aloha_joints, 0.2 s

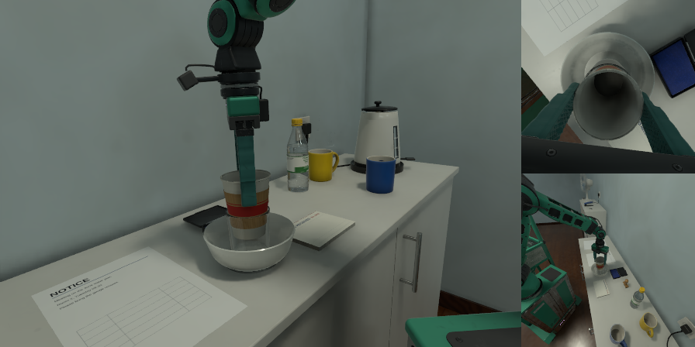R joints -37 24 23 107 15 49 132, 590 381 136, 0 0 -100, 100 9 0, 80. Camera 42 367 319, 96 -2 -27, -4 -100 -5
[-0.654, 0.422, 0.404, 1.867, 0.270, 0.861, 2.300, 0.62]

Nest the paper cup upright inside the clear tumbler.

[-0.653, 0.426, 0.404, 1.871, 0.270, 0.851, 2.301, 0.61]
